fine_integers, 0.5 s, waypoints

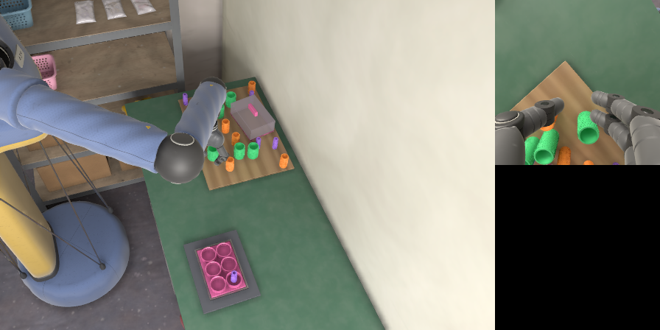R 668 -293 972, 0 0 -100, -67 74 0, 39, tips 0 -32 176, 15 30 178, -15 31 178. Camera 334 -1280 2363, 26 53 -81, 92 -38 5
66755,-29284,97244,11298,-29279,-41,3937,0,-3156,17650,1517,3000,17845,-1517,3062,17828

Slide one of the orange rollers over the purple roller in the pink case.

75511,-29911,96893,11279,-29280,-35,3926,0,-3167,17647,1517,3011,17839,-1517,2993,17824
